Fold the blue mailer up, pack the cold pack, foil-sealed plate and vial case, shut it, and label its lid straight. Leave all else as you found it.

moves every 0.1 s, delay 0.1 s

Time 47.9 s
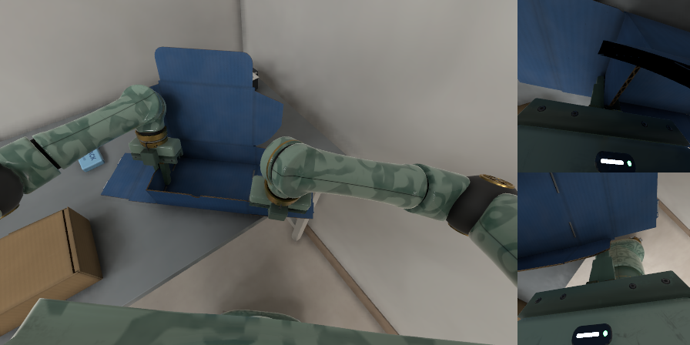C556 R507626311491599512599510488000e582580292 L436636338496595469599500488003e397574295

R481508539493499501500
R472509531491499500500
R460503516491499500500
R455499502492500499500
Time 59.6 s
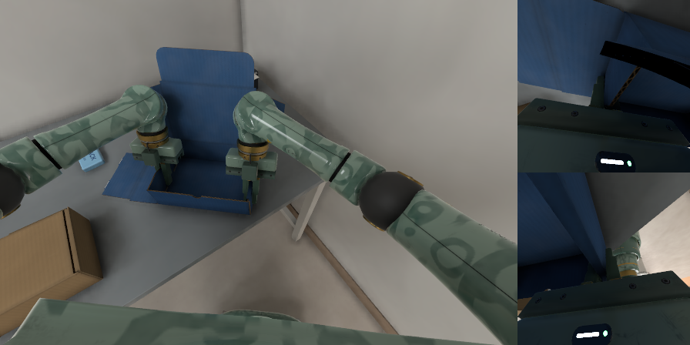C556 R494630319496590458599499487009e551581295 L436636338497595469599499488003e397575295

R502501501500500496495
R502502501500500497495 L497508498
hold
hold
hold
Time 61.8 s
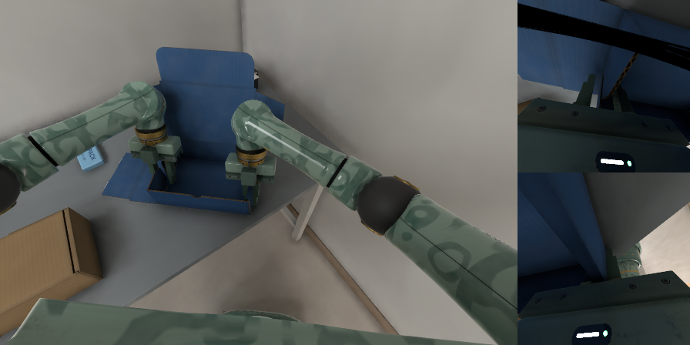C556 R494635320497593464599498488010e551583293 L436632337496595469599500488032e396572296

L488461500501500497500
L476470501503499493500
L460482501505498488500
L449493502506498485468e467498463
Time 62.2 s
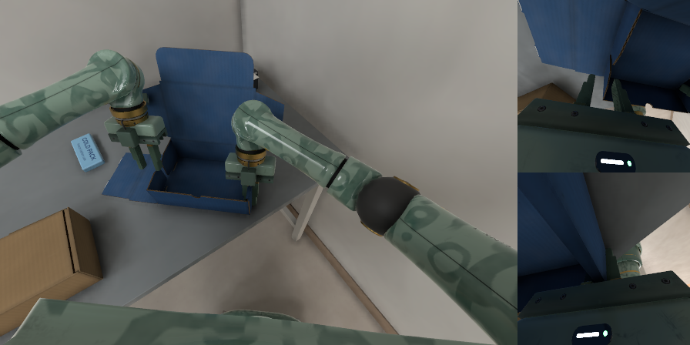C556 R493635320496593464599499488009e550583293 L431616337501596473599495488032e388563294

L445501502507498484500
L447506500508497485500
L447512498508497485500
R501505497 L450519496508498485500
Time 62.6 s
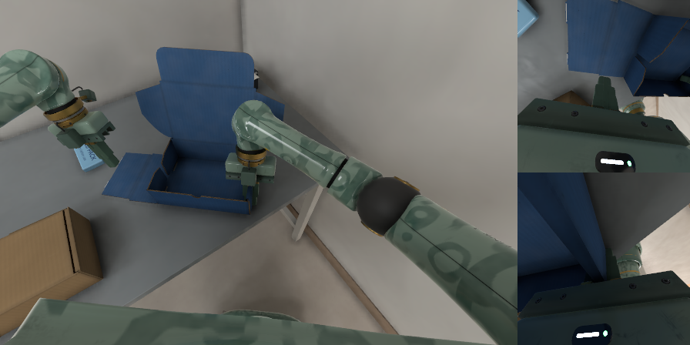C556 R493635320496593464599499488009e551583293 L408615337525595483596473490000e374562277

R501496499490500499500 L460524496507499487500
R502486501484500500500 L471527496505499490500
R502481503481500501500 L487532497503499495500
R501481503482501500500 L501533498
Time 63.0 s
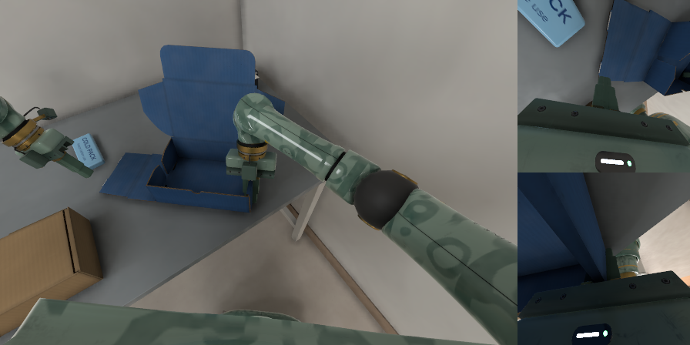C556 R494632320495589455599499489009e548579295 L390625335544589493589455489000e371563268

R500488501489501500500 L505521499
hold
hold
R501500499
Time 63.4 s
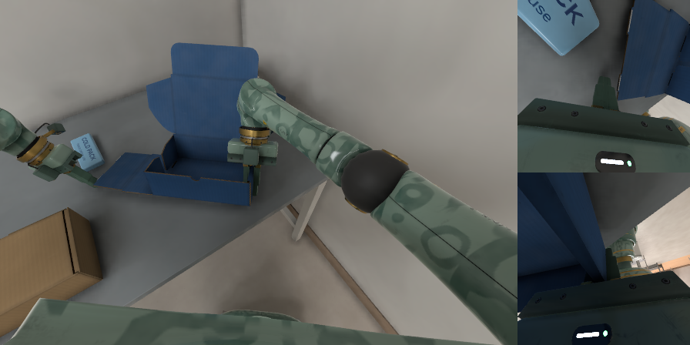C556 R494627321494580441599499488009e542572297 L391634335545589494588455489000e372567268

hold
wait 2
R501500498
hold
hold
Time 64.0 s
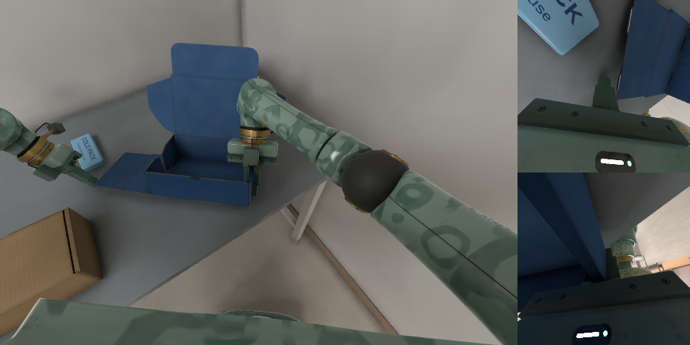C556 R494627321494580441599499488009e542572298 L391634335545589494589455489000e372567268

hold
R501500499 L507500499
R501502498500500498500 L514499498
R501509497506500497500 L513495498
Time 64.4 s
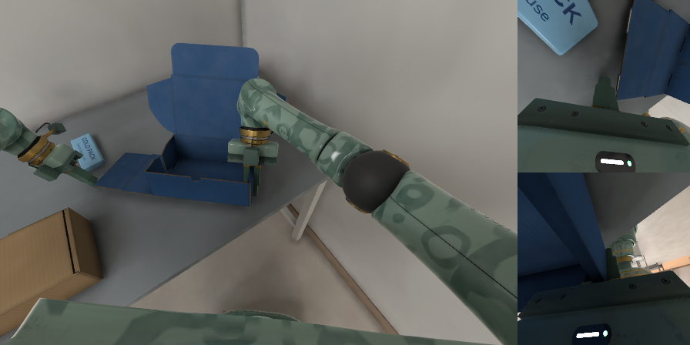C556 R494627321494580441599499488009e543572298 L392634335545589494589455489000e372567268

R501516495511500496500 L508490498
R500521493513500496500 L508487498
R499522493511500497500 L510484499500501499500
R499517494505500498500 L517474498
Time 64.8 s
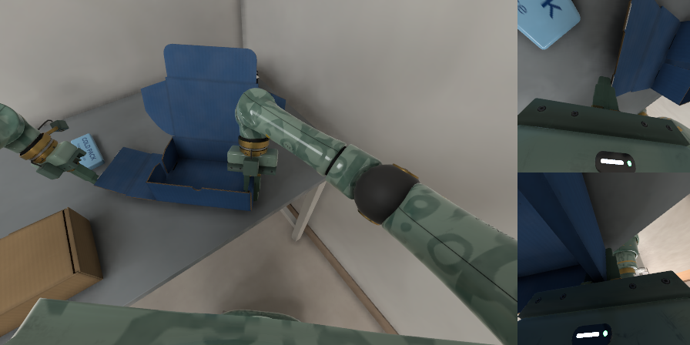C556 R494632320496590456599499488009e550580295 L396630334544590494589455489000e371565267

R500511495499499498500 L524466497500500500514
L529465497
L532469497500500501534
L530476497500501502500
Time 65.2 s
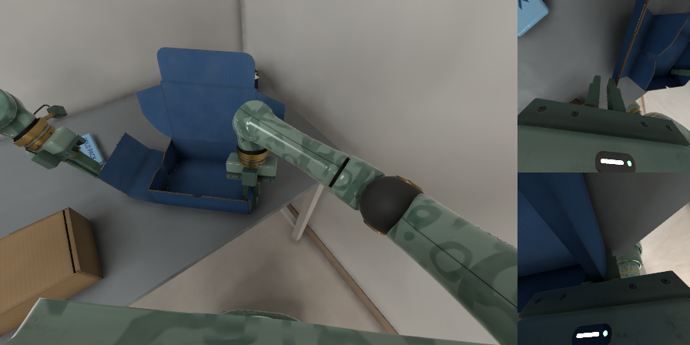C556 R494635320496593465599499487009e552583294 L404617333544590495589456489014e368559265

L526485497500500502521
L525491497500500501500
L526495497500500501508
L526499497
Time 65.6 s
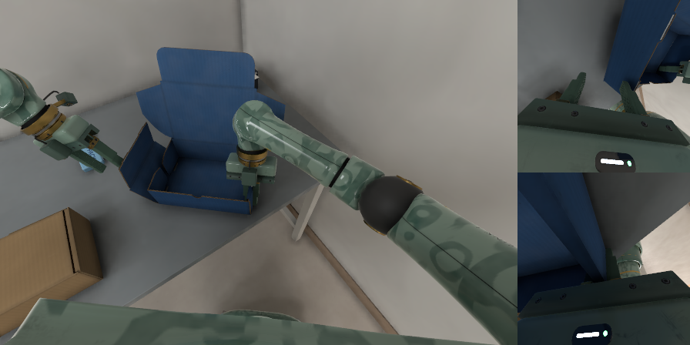C556 R494635320496593465599499487009e552583294 L416609332541591495590459488063e368557267

L526503497
L526507497
L526511497
L524514497500501502500
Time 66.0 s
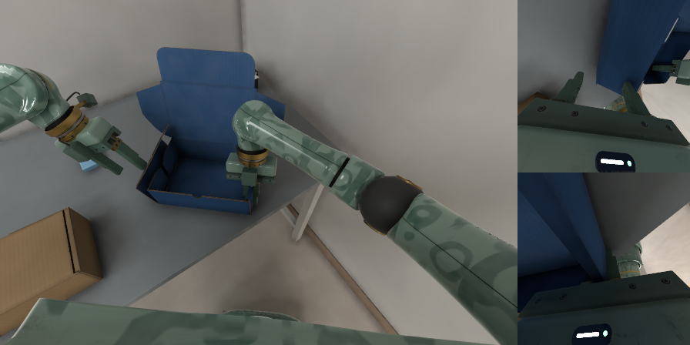C556 R494635320496593465599499487009e552583294 L428610330540591495591459488071e370560270

L521516497500501503500
L517517497500500505500
L514518496499500507500
L512517494498501510500
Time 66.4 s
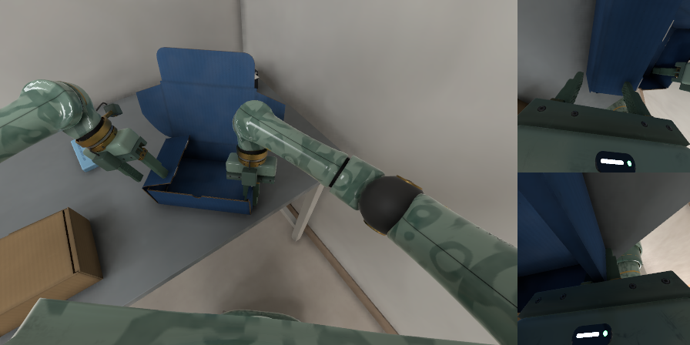C556 R494635320496593465599499487009e552583293 L437617329536593495592463488071e374566273

L511516493498502511500
L506510495499501507500
L502503499
hold
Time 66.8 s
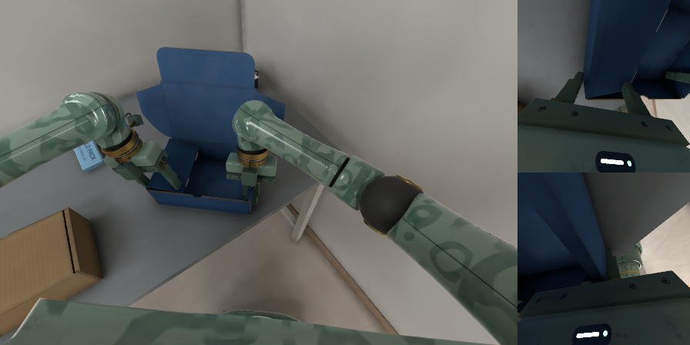C556 R494635320496593465599499487009e552583293 L442623326524597493596475488071e378570278

hold
hold
L498505500496501507500
L497508500493502514492
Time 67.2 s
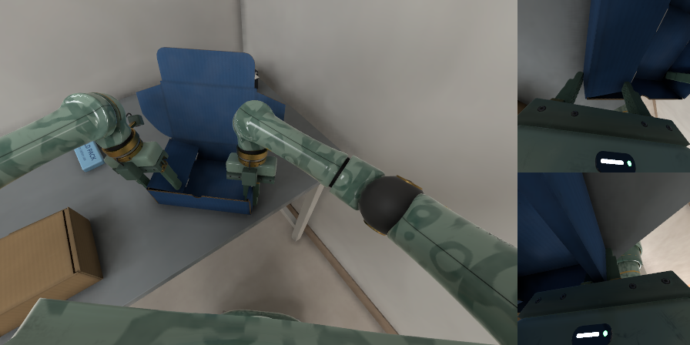C556 R494635320496593465599499487009e552583293 L442623326524597493596475488071e379570278

L497509501491502516500
L495508501490502515490
L494507501489501514500
L494507501489500514491
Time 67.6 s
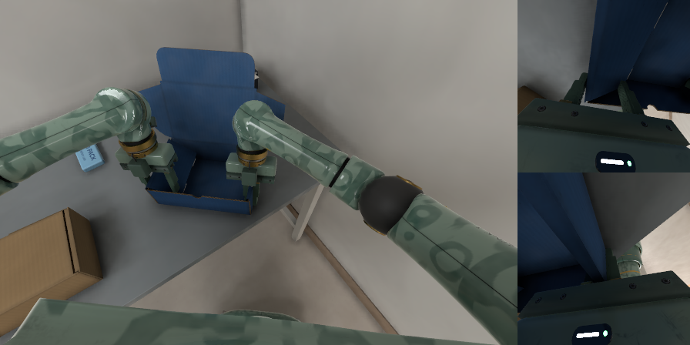C556 R494635320496593465599499487009e552583293 L440626326502598480599495487054e386570288

L494506500489500512500
L493506500490500509491
L494507500493499506500
L496507500495499503484
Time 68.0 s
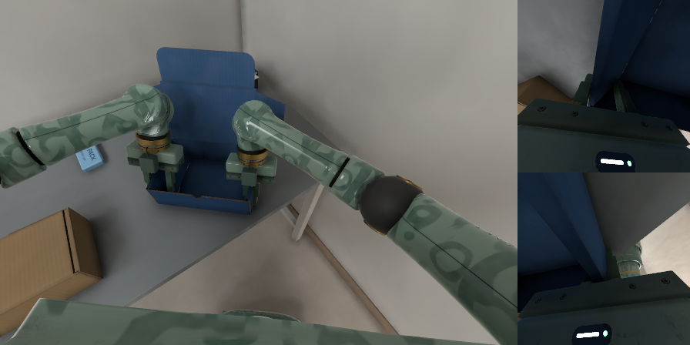C556 R494635320496593465599499487009e552583293 L438628326485592464599510486037e394568296

L495507500497500500500
L496508500498501498490
L496508500498501496490
L496506500499500495490e496508493
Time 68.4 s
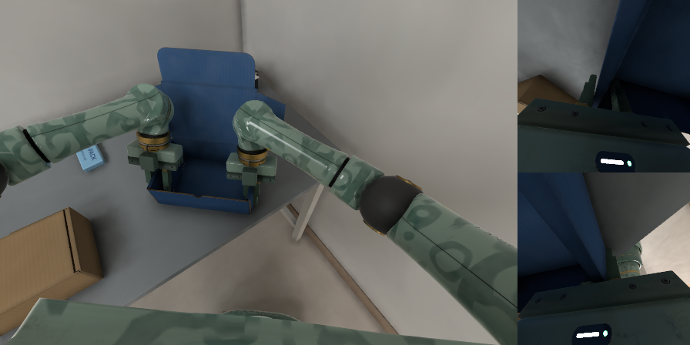C556 R494635320496593465599499487009e551583294 L436629327488590459599508487027e395569297

L495504500499500494490
L495502501499501493490
L496501500500501493490
L497500500500500495492
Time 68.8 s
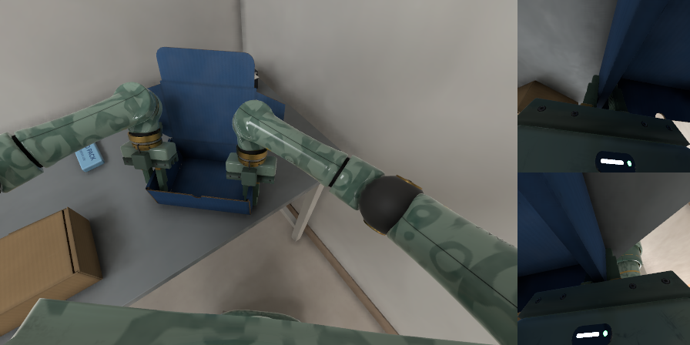C556 R494635320496593465599499487009e552583294 L436629327499590457599495487017e392571294

L498499500500500499493
L499499500501500504493
L499499501501500509493
L499499501502500511494
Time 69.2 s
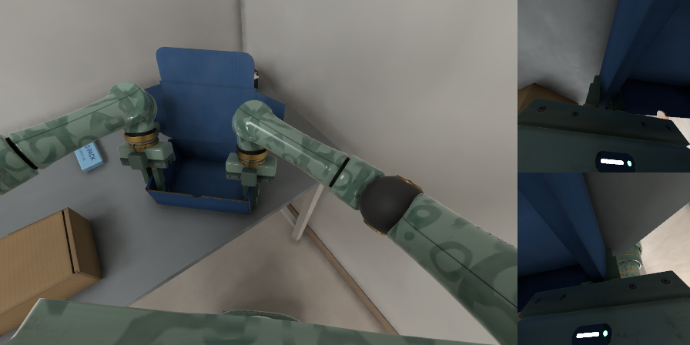C556 R494635320496593465599499487009e552583293 L435629326500590457599494487012e391570293

L499500501501500508495
L500500500501500504495
R501507497496499498500 L500501500500501503495
hold
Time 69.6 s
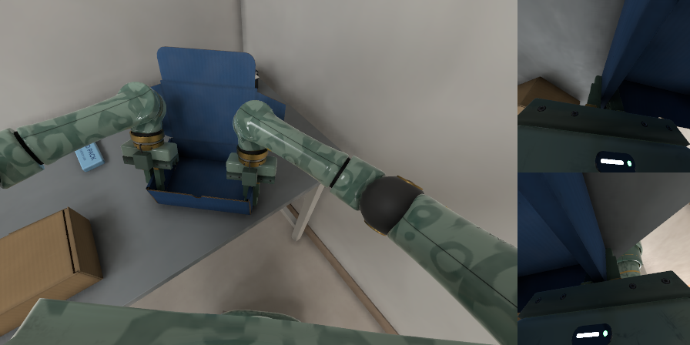C556 R494635320496593465599500487009e552583294 L435629327491591458599504487010e393569295

hold
L500505500500501503508
L500509500500501502500
L500512500500501501508
L500514500
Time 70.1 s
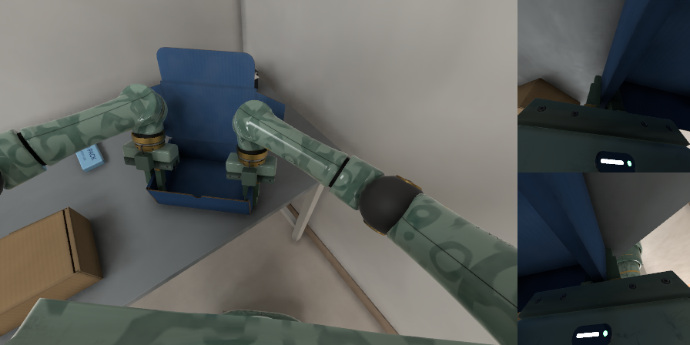C556 R494635320496593464599499487009e552583294 L435630327491590458599504487011e394570296

L500514499500500500500
L500514499
L500512498
L500510497
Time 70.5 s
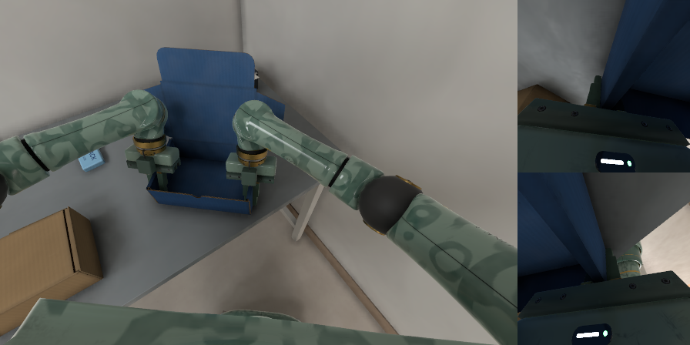C556 R494635320496593464599499487009e551583294 L435634328492592462599503487011e394572295

hold
L500509496495500501500
hold
L500509496495500501529
R501506497 L500507497496500501500
L500505498497500501500
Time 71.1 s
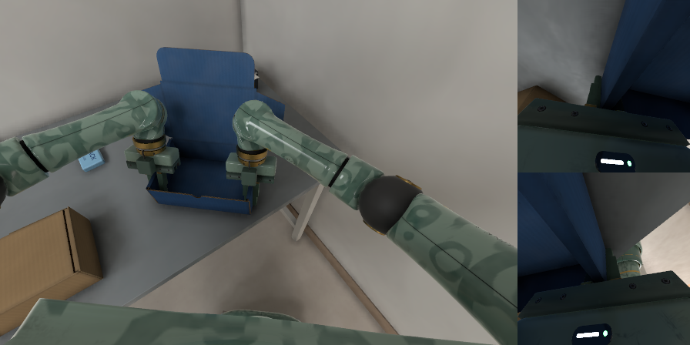C556 R494635320496593464599499487009e551583294 L435634328492592463599503487011e393572294

R501505497497499499500 L501502499498500500500
L501497500498500500500
R501504498 L501478500498500500500
R501503498498500499500 L500458500499500500540e492477506
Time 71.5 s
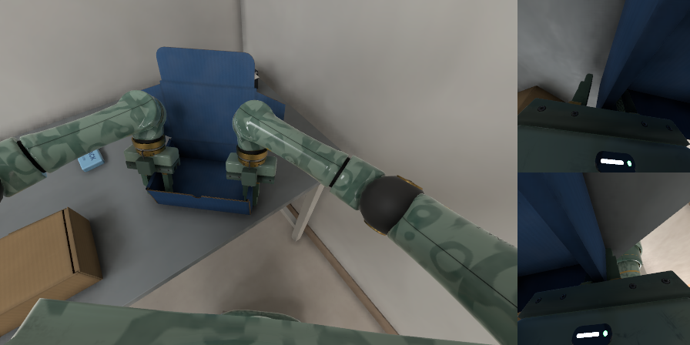C556 R494635320496593464599499487009e552583293 L435633328492593463599503487040e393572293

L494451501500499501540e488473503
R501502498 L486456503502496501515
R501502498499500499500 L469468508506490501500
R500501499 L453480511510485502500
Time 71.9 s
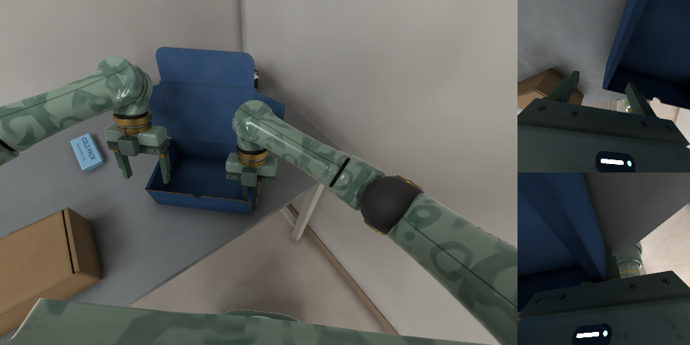C556 R494635319496593465599499487009e552583293 L432614328492593465599505490084e387561294

R500501499 L445486512512483502500
R500500499500499500500 L442488514512482503500
R496500497500493500500 L444491517512482503500
R492500494500488499500 L447495520513482503500
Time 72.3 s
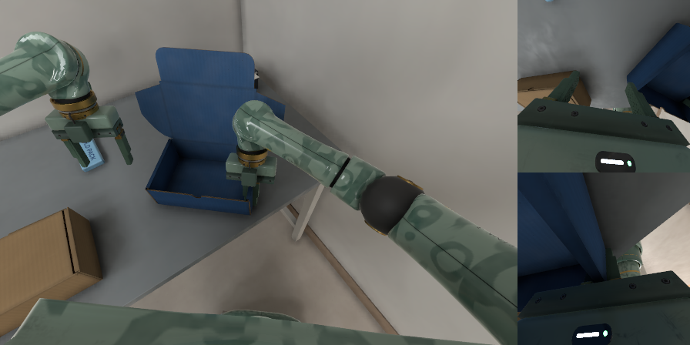C556 R494635319496593465599500487009e552583293 L410607334496598480599507516084e376554282

R490500493499485499500 L450502526512483503500
R491500494499485500500 L456509532511485503500
R491500494500485500500 L462516538511486503500
R490500493499485499500 L465521541511486503500
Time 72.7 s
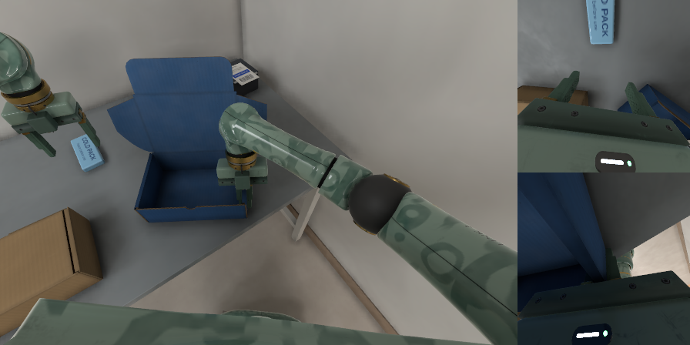C556 R490635317503593465600500507009e547581293 L388607345496600496591505541084e372553277

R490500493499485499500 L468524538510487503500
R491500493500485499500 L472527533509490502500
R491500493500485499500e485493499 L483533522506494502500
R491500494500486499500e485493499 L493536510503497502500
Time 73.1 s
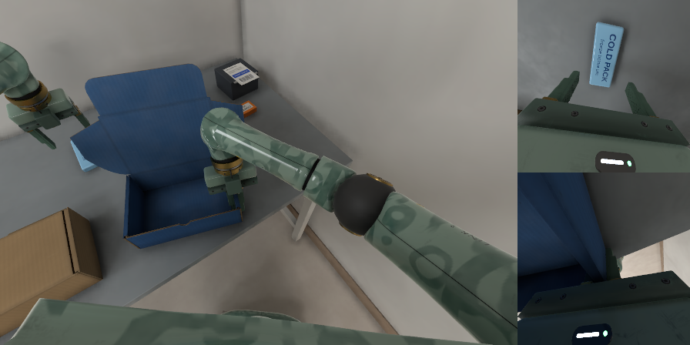C556 R485634314511594466595500530009e540580292 L373617361493599508581501559084e378558284

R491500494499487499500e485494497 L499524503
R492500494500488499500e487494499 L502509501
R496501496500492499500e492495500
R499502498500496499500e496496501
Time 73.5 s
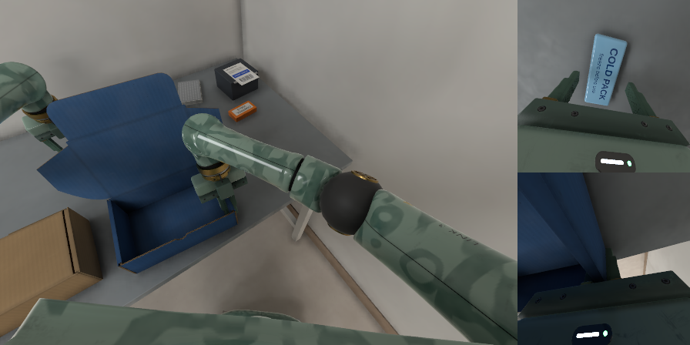C556 R481635312518594469587500549009e534577292 L371627364491599511579501561084e382563287

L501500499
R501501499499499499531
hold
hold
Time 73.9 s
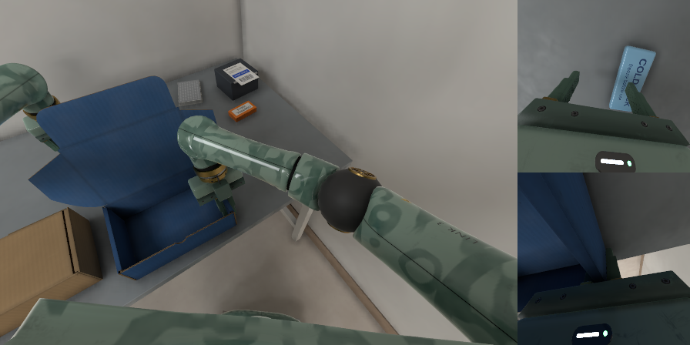C556 R481635311518594470586500552023e533576292 L371628364491599511579501561084e382563287

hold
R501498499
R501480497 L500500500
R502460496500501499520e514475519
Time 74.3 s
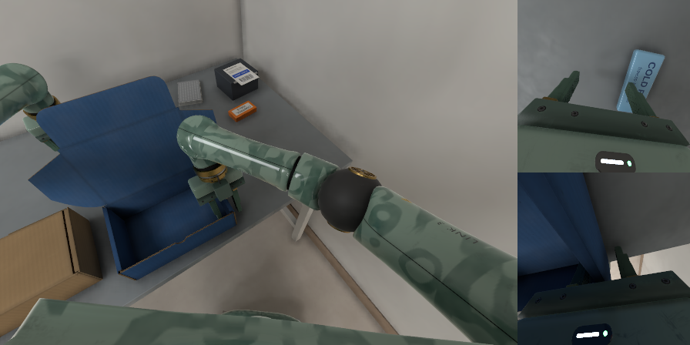C556 R481634311519594470585500552040e534576292 L371628364491599511579501561084e382563286

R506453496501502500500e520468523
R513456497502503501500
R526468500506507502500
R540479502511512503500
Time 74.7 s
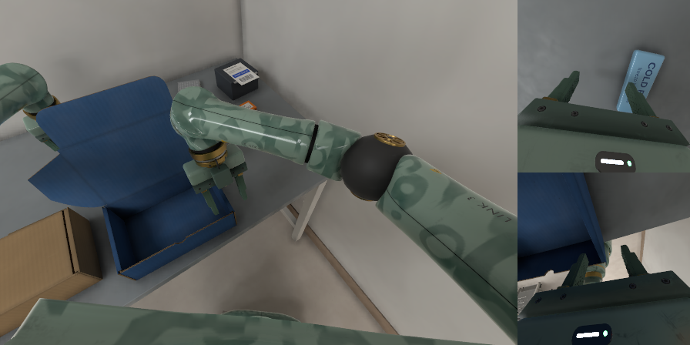C556 R484617310518594472586499550060e542565301 L371628364491599511579500561084e382563286

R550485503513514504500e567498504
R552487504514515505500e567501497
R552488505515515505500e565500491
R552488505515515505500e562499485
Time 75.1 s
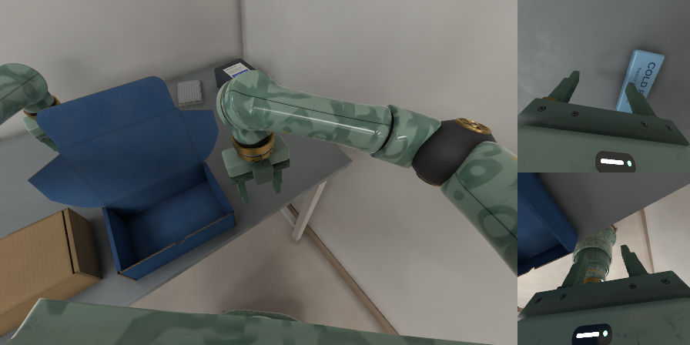C556 R503609312507599489595497532060e570563303 L371628364491599511579501561084e382563286

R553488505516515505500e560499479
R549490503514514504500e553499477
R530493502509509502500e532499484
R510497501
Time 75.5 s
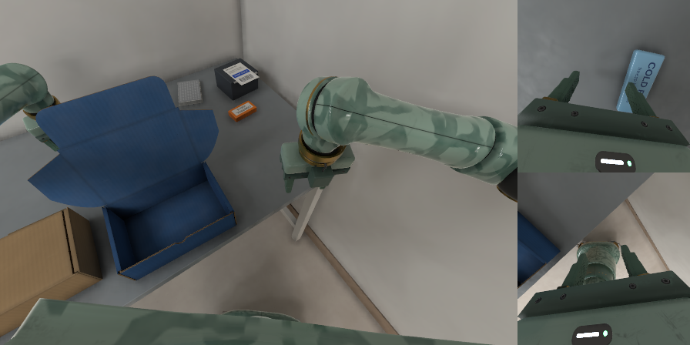C556 R525604314499599511600500510060e596563294 L371627364491599511579501561084e381563286

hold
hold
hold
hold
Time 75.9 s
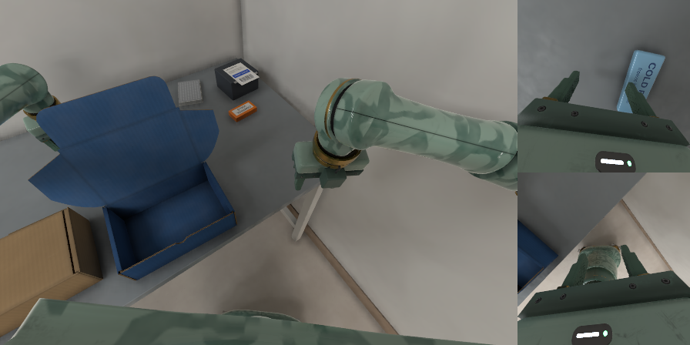C556 R528604315499599514600500507060e598563293 L371628364491599511579501561084e382563286

L500499500
hold
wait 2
L516499509500498500500
L533499519500497500500
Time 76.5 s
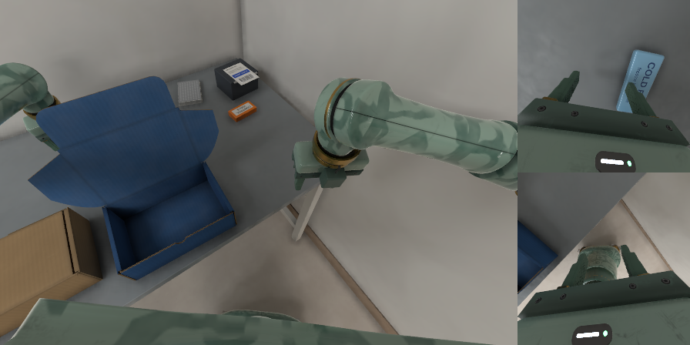C556 R528604315499599514600500507060e598563293 L372628365491599511579501561084e382563287

L540500524500497500500
L535500522500497500500
L521499513
L507499504
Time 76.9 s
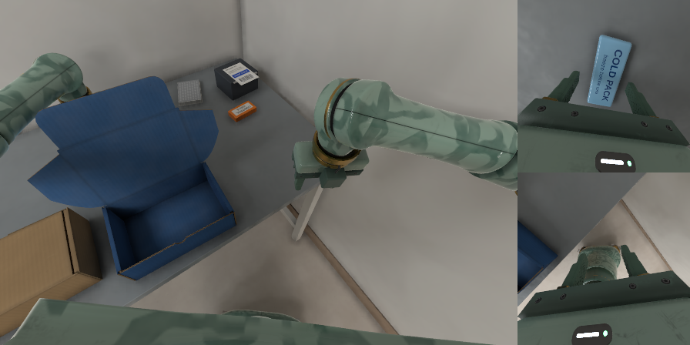C556 R528604315499599514600500507060e598563293 L388628374491599510576501565084e391564296

hold
hold
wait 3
L499500499
hold
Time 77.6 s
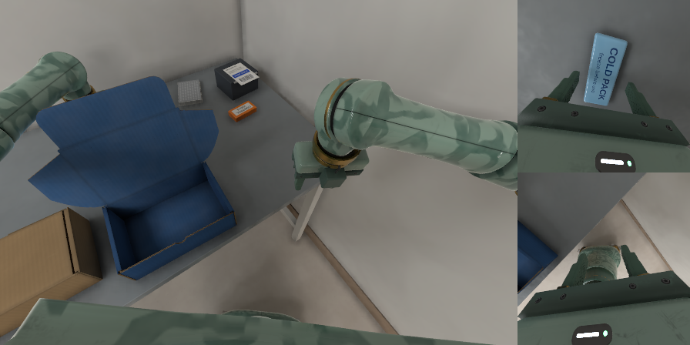C556 R528604315499599514600500507060e598563293 L388627375491599510576500565084e393564297

hold
hold
L502509497500501500500
L504518494500502500500
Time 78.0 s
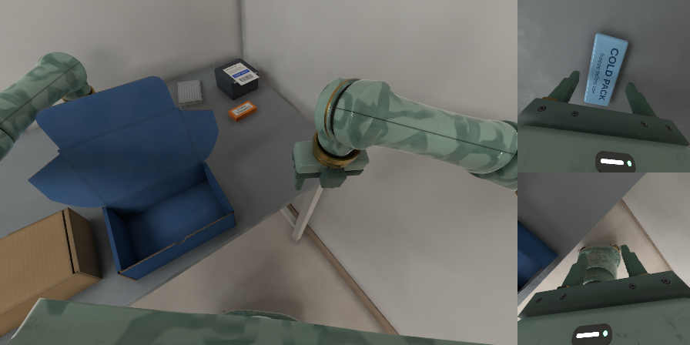C556 R528604315499599514600500507060e598563293 L388628374491599510576500564084e392564297

L504518496
L501514498
L500508499
hold
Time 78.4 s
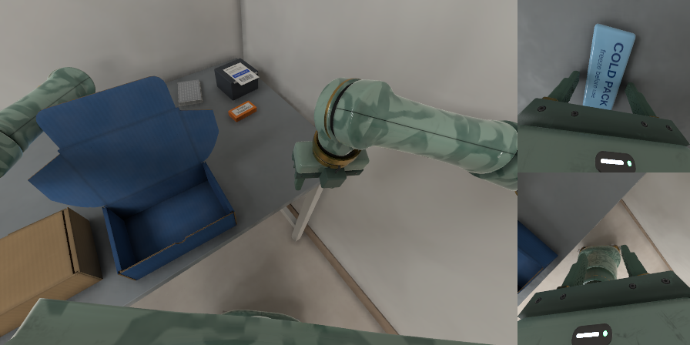C556 R528604315499599514600500507060e598563293 L389636373491599510577501563084e393568296

hold
L500499500501500500480
hold
hold
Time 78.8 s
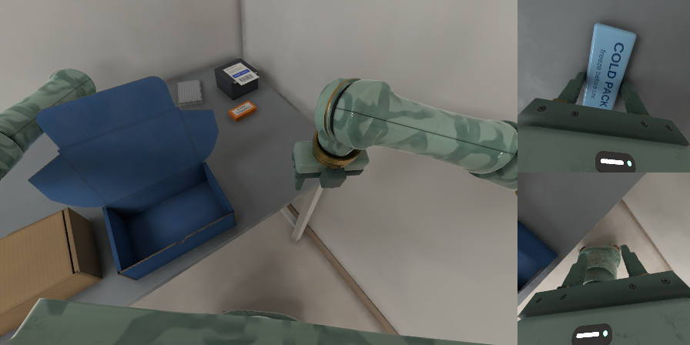C556 R528604315499599514600500507060e598563293 L389636373491599511577500563064e393568296

hold
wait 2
L500500500500500500496
hold
L501500499500501500496
